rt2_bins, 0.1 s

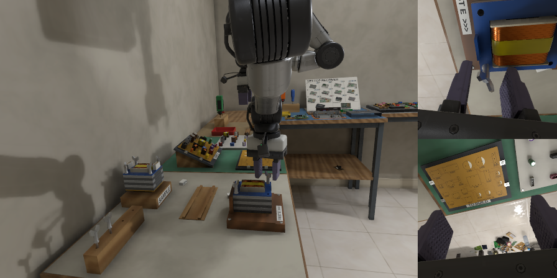R 143 -260 253, 0 0 -100, 1 -100 0, 94. L 7 200 107, 0 0 -100, 99 -16 -1, 36. Base. Camera -59 857 379, 32 -92 -25, -95 -31 -7

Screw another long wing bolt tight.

0 128 128 128 128 128 128 0 128 128 128 128 128 174 157 128 128 128
